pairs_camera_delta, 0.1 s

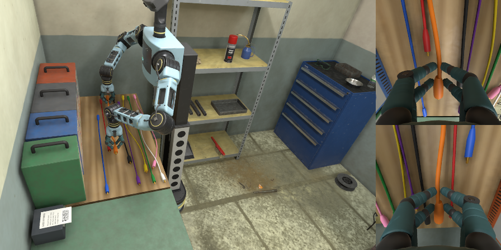R -545 -168 1769, -15 77 62, -94 7 -32, 4, tips 18 -9 130, 19 12 131, -19 16 131, -19 -14 130. L -403 109 1431, -13 81 57, 95 -7 32, 4, tips 18 10 130, 19 -10 130, -19 -15 130, -19 16 131. Base. Camera 1916, 13 -79 -60

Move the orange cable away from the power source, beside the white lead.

R: position x=+67 y=+8 z=+11 rotation rx=-0.6 ry=+0.4 rz=-0.6 grip=-4 thumb thumb_x=+0 thumb_y=+28 thumb_z=-18 index index_x=+0 index_y=-39 index_z=-30 middle middle_x=+0 middle_y=-40 middle_z=-28 ring ring_x=+0 ring_y=+39 ring_z=-28 | L: position x=+64 y=+9 z=+10 rotation rx=+0.6 ry=+1.3 rz=+0.1 grip=-4 thumb thumb_x=+0 thumb_y=-27 thumb_z=-17 index index_x=+0 index_y=+38 index_z=-29 middle middle_x=+0 middle_y=+40 middle_z=-28 ring ring_x=+0 ring_y=-42 ring_z=-30 | base forward=+0 left=+0 turn_left=+0.0
